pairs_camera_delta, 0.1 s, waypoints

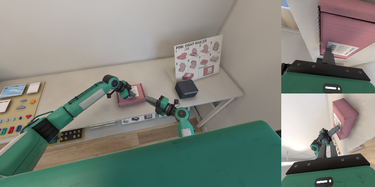R 42 34 703, -81 -38 45, 5 72 69, 14. L -49 10 816, 56 36 75, -23 -80 56, 0. Base. Head -12 55. Camera 1547, 0 -57 -82

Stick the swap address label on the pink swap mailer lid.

R: position x=+0 y=-2 z=+1 rotation rx=+0.3 ry=+0.0 rz=+0.1 grip=+36 | L: position x=+0 y=-11 z=-16 rotation rx=+0.3 ry=+0.1 rz=+0.4 grip=+40 | base forward=+0 left=+0 turn_left=+0.0 | head pan=+0.5 tilt=-0.6
